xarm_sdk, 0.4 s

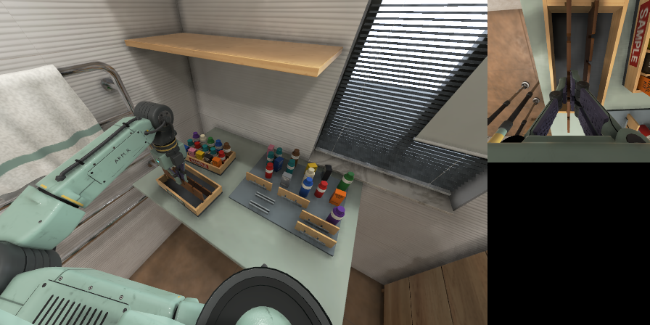R 545 345 96, 0 0 -100, 93 -36 0, 4. Base. Camera 235 22 545, 70 19 -69, 26 -96 0
arm.set_servo_cartesian([545.5, 345.4, 95.9, -179.8, 0.2, 69.1])
arm.set_gripper_position(27)
base.move(0.0, 0.0, 0.0)

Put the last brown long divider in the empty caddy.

arm.set_servo_cartesian([546.1, 350.0, 94.6, -179.7, -0.1, 69.1])
arm.set_gripper_position(0)
base.move(-0.1, 0.2, 0.0)
